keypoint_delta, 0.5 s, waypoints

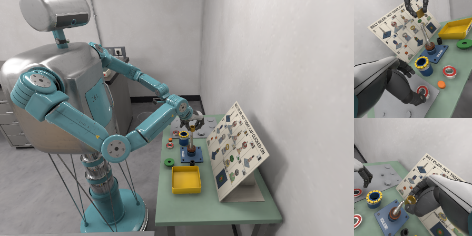R 61 532 759, -10 96 24, 92 0 39, 20, tips 15 30 124, 21 65 125, 4 64 125. L -27 644 960, -7 98 -17, -93 0 38, 64, tips 15 -7 124, 21 -86 126, 4 -86 125. Base. Camera 1552, -1 53 85, 100 3 0

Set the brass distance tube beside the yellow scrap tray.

R512504380512499504486499493t502515496i500489497m501495498 L502536507505500499496500503t500500500i500500500m500501500 B500500500
